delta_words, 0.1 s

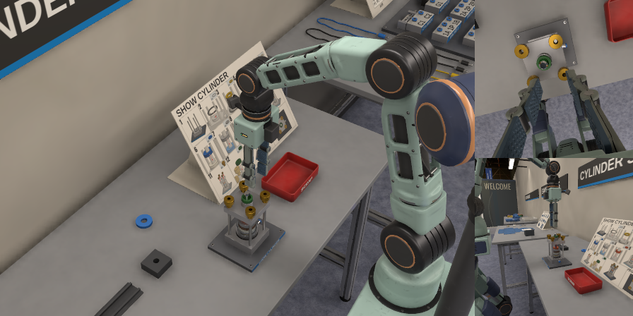R 37 1042 1087, 1 100 0, 58 -1 81, 40. Camera 1289, -1 67 74, 100 1 0

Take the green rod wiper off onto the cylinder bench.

R left 6 down 1 near 3 tipaway 0
